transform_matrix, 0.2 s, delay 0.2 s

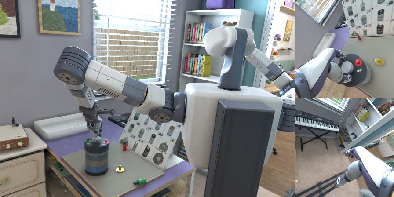R 606 -179 490, 0 0 -100, 100 0 0, 96, tips 15 -12 123, 21 106 124, 4 106 125, -13 107 122, -28 104 102. L 326 530 198, -1 0 -100, -100 -6 1, 53, tips 15 -13 124, 24 -81 125, 6 -80 126, -10 -40 66, -22 -39 59. Camera -760 261 710, 97 2 -26, 4 -100 7
right matrix: 0.000 1.000 -0.001 0.606 1.000 0.000 0.000 -0.179 0.000 -0.001 -1.000 0.490; gripper: 0.096; thumb: 0.015 -0.012 0.123; index: 0.021 0.106 0.124; middle: 0.004 0.106 0.125; ring: -0.013 0.107 0.122; little: -0.028 0.104 0.102
left matrix: 0.058 -0.998 -0.006 0.326 -0.998 -0.058 0.001 0.530 -0.001 0.006 -1.000 0.198; gripper: 0.053; thumb: 0.015 -0.013 0.124; index: 0.024 -0.081 0.125; middle: 0.006 -0.080 0.126; ring: -0.010 -0.040 0.066; little: -0.022 -0.039 0.059

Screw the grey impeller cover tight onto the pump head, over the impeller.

right matrix: 0.001 1.000 0.000 0.606 1.000 -0.001 0.000 -0.179 0.000 0.000 -1.000 0.490
left matrix: 0.340 -0.941 -0.007 0.325 -0.941 -0.340 -0.002 0.529 -0.001 0.007 -1.000 0.198; ring: -0.010 -0.040 0.065; little: -0.021 -0.039 0.058
